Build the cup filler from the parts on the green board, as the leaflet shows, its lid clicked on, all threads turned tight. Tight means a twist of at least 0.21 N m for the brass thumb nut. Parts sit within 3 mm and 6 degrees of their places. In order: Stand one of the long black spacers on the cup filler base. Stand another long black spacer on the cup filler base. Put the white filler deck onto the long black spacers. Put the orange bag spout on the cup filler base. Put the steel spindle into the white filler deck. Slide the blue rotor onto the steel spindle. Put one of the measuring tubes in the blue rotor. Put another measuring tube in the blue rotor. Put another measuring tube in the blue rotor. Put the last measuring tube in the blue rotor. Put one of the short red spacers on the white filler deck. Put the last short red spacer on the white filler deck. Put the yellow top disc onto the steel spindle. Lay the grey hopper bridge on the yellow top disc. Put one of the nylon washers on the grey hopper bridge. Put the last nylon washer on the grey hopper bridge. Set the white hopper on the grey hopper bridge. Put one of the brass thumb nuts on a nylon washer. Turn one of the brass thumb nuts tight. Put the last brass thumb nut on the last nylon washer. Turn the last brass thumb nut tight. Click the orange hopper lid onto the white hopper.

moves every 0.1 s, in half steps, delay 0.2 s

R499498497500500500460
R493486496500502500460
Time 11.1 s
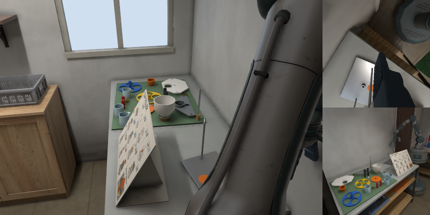C529 R587620375499600500414499449090e542494318

R485468493500504500460
R468436491501508498460
R451404488501512498480
R430392486500516500500
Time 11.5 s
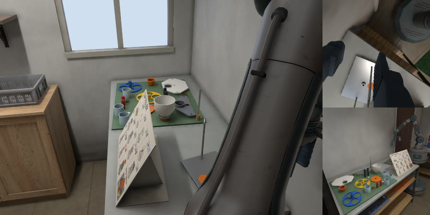C529 R584613375500600500412500452050e538491314

R415398489500520500500
R397420496502526501500
R380448503501534503500
R369474506499538502500
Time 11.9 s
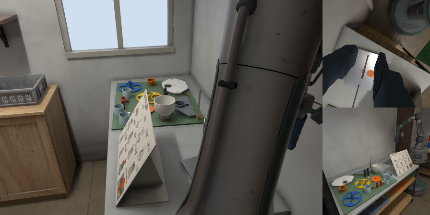C529 R567593373501600501406501465032e523485299

R362490511499538502500
R361496512501536502500
R362498511501536504500
R362498510502536504500
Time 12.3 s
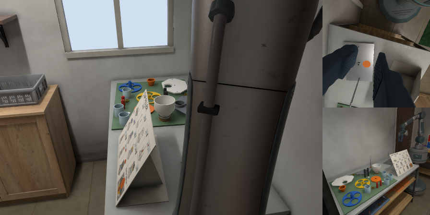C529 R539590376502600500400502492032e516484292

R362500511502538504500
R360500512500538504500
R361498514500536504500
R360498514501536504500
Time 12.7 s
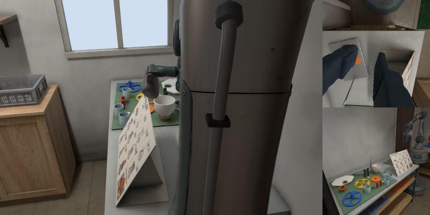C529 R510590378501600500402501519032e513484292

R361498511501536504500
R361500511501536502500
R363500511501538502500
R362500512502538504500
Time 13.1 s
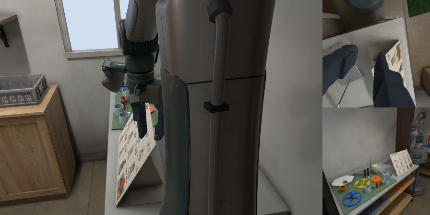C529 R482589381501600500410501544032e508485299

R361498513502536503500
R362498512501536504500
R361498512501538504500
R363500513500536503500
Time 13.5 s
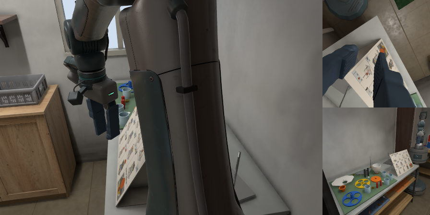C529 R453589384501600500425501566032e498488309

R366500513500536503500
R387500510500530503500
R420500506500522503500
R457498502501512503500
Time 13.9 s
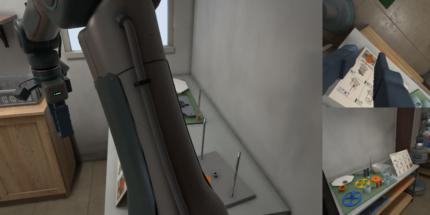C529 R426589387501600500444501583032e484494318

R485498502
hold
hold
hold
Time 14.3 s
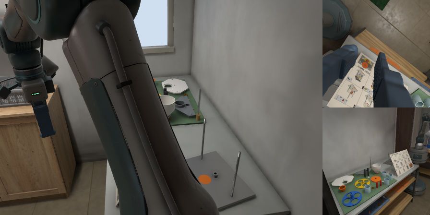C529 R420589387501600500449500586032e481496319

R501498498
hold
R502496497
hold
R504496498
hold
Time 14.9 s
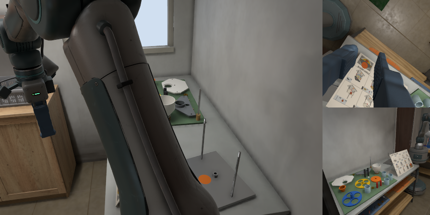C529 R420589387500600500448500586032e481496319

hold
E503500
E521501
E552504
E586506
E610508
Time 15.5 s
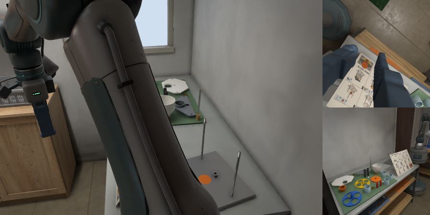C529 R420589387500600500448500586032e481496319

E617508
E603507
E571505
hold
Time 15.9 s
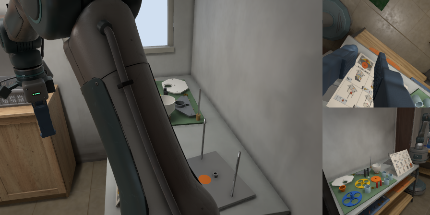C529 R420589387500600500448500586032e481496319

hold
hold
hold
hold
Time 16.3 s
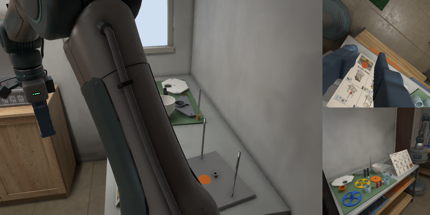C529 R420589387500600500448500586032e481496319

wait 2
B500501498
B500505494
B501509488
B502514482
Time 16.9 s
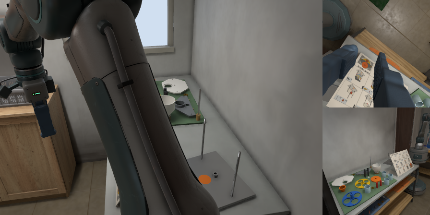C529 R421589387500600500449500586032e481496319

B502518476
B502523470
B503527465
B504531459
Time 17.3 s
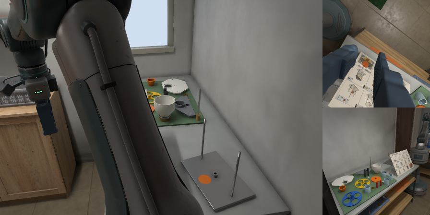C529 R422589391500600500455500589032e477496318

B504534454
B505538449
B506542445
B506545440
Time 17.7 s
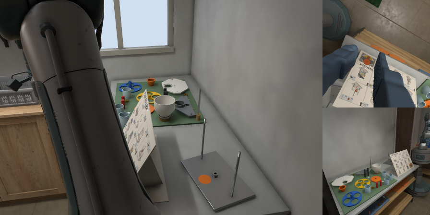C529 R424589397500600500467500594032e470496318

B507548436
B507551432
B508554428
B509557424
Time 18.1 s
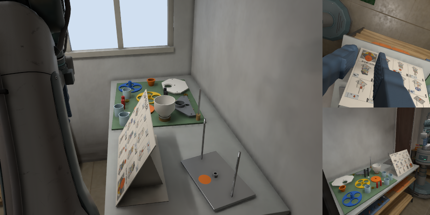C529 R429589405500600500485500599032e459496319

B509559421
B509561419
B510562417
B511564415
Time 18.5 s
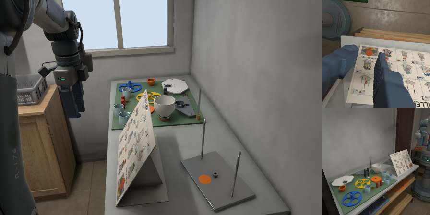C529 R437589413500600500508500600032e447496323

B511566413
R479492486502500498500 B510566413
B510566412
B511566411
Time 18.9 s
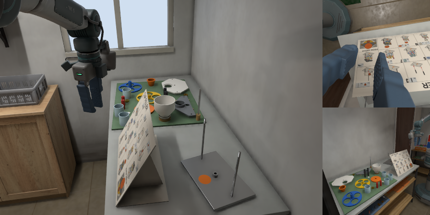C529 R448589420500600500533500594032e434495328

B511566412
R496500500 B511565413
B511565413
B511564414
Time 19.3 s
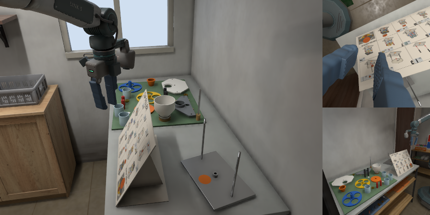C529 R461589424500600500556500583032e423495339

B510563415
B509562418
B509559421
B509557424
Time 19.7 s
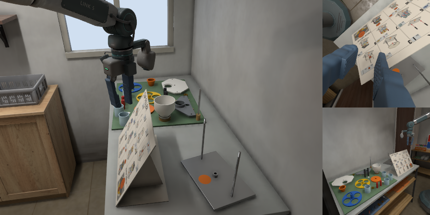C529 R473589425500600500575500566032e415494350

B509555427
B508553430
R498500496 B507550434
B506546438
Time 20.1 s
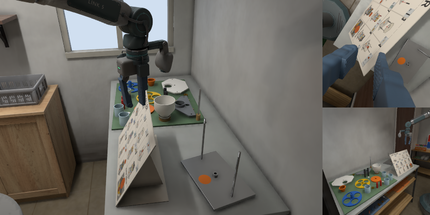C529 R484589423500600500587500549032e412494362

B506543443
B505539448
B505536452
B504532457
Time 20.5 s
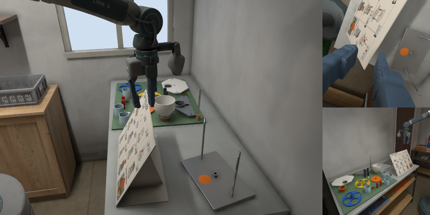C529 R491589421501600500594500533032e411494373

B503528462
B502524468
B502520474
B502516480
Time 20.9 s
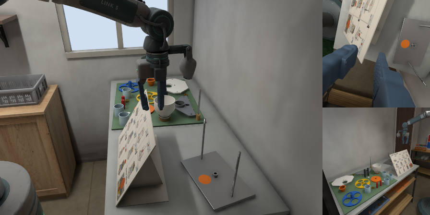C529 R497589417500600500598500522032e412495379

B502511486
B501506491
B500503497
B500506500
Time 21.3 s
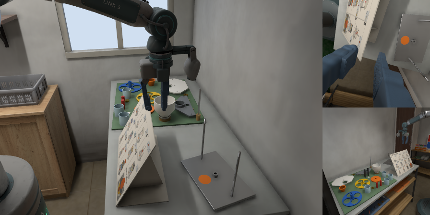C529 R500589416500600500598500517032e413495382

B501513500
B502521500
B503529500
B504537500
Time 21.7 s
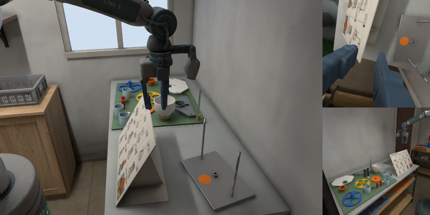C529 R499589420500600500599500517032e412495387

B505545499
B505551500
B505557500
B506561500
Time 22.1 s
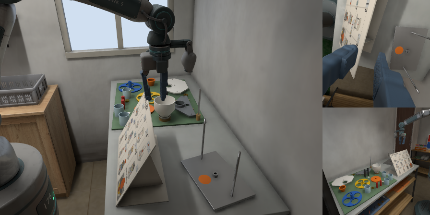C529 R498589439500600500599500517032e411495405

B507566499
B507569500
B507571500
B507572500
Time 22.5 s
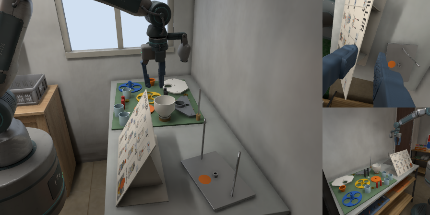C529 R495589464500600500599500517032e409495432

B507573500
B507573500
B507571499
B507568499
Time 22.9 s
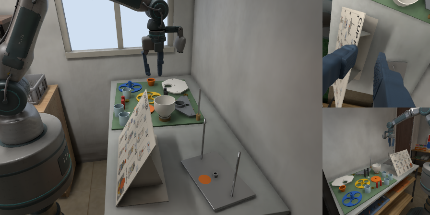C529 R494589497500600500599500517032e408496464

B507565500
B506560500
B505555500
B505549500
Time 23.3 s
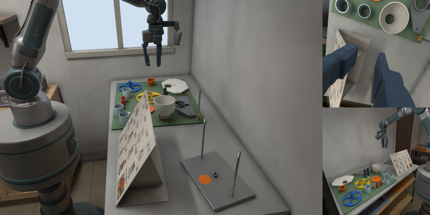C529 R492589524500600500599500517032e406496492

B504542500
B504534500
B503527500
B502519499
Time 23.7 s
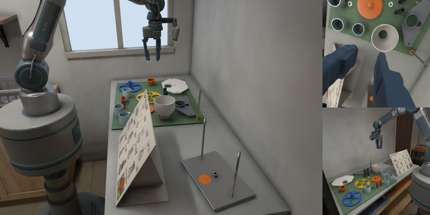C529 R490589542500600500599500517032e405496510

B501511499
hold
hold
hold
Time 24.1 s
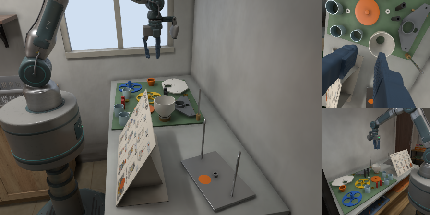C529 R490589548500600500599500517032e405496515

hold
hold
hold
hold
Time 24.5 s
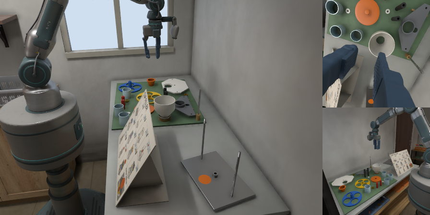C529 R490589547500600500599500517032e405496515

R499508506500486500500
R502520514500468500500
R504538528500444500500
R507552540500424500500
R507562546500414500500
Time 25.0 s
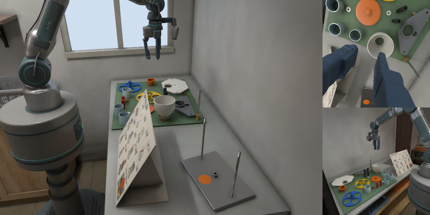C529 R491592550500600500595500532032e407497517

R508562547500410500500
R508562546500408500500
R507562546502408499500
R508564546502408499500
